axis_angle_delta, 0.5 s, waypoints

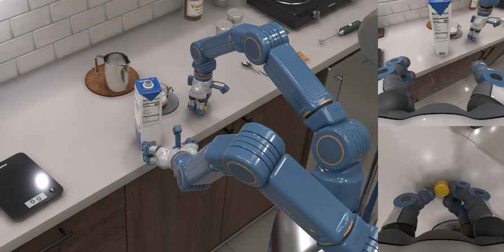R 384 -620 932, 0 0 -100, 38 92 0, 16, tips 0 -21 116, 16 21 118, -15 14 115. L 465 -241 1084, 33 -86 -39, -93 -36 0, 100, tips 0 62 116, 15 -61 117, -15 -60 118. Camera 396 1005 2240, 1 -76 -65, -100 -5 4

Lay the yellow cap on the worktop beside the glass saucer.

right position: 0.0 0.0 -0.1; rotation: -0.63 -0.75 0.18 0.1; gripper: 2.2; thumb: 0.0 -0.2 0.0; index: 0.0 0.3 0.0; middle: 0.0 0.4 0.1
left position: 0.0 0.0 0.0; rotation: -0.01 0.04 1.00 0.5; gripper: 9.9; thumb: 0.0 0.1 0.0; index: 0.0 0.1 0.0; middle: 0.0 0.0 0.0
